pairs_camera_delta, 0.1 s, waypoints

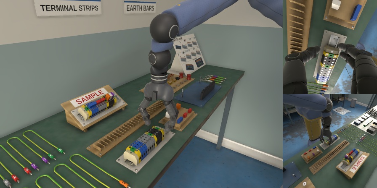R 65 115 760, 1 91 41, 92 16 -37, 58, tips 0 -42 177, 15 35 178, -15 44 179. Camera 473, 1 -91 -41

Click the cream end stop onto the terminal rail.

position x=-20 y=-25 z=+5 rotation rx=+0.0 ry=+0.0 rz=-0.2 grip=+14 thumb thumb_x=+0 thumb_y=-7 thumb_z=+0 index index_x=+0 index_y=+10 index_z=+1 middle middle_x=+0 middle_y=+4 middle_z=+0
